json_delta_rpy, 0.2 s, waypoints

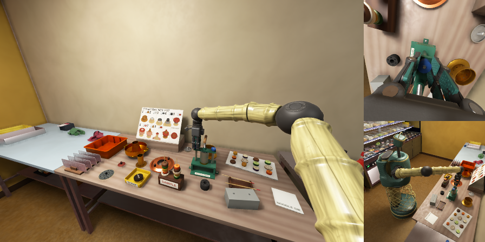R 897 -174 1006, 0 0 -100, 89 -45 0, 27. Base. Camera 143 -8 1452, 94 -8 -32, -8 -100 0

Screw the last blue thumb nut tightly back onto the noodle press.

{"arm": {"position": {"x": -1.0, "y": -0.2, "z": 0.7}, "rotation": {"roll": 0.1, "pitch": -0.5, "yaw": -27.0}, "grip": 0.17}}
